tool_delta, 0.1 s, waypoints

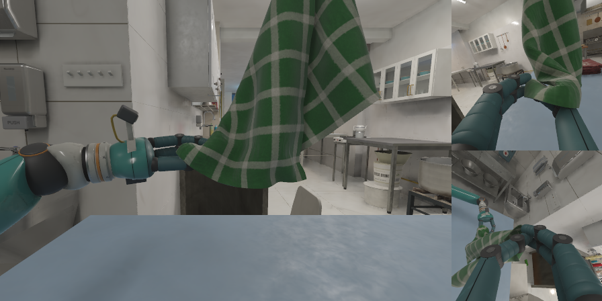R 142 -326 331, -82 39 41, 1 -71 70, 0, tips 0 1 143, 12 0 144, -12 5 147. L -37 46 388, 93 -7 35, 36 28 -89, 0, tips 0 7 146, 12 -1 147, -12 -5 147. Base. Head 0 7. Camera 1108, 0 12 99, 100 0 0

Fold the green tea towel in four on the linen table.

R467483499498503511500t500519487i500487493m500480489 L521485476502489507500t500474484i500521488m500521489 B499500500 E499500
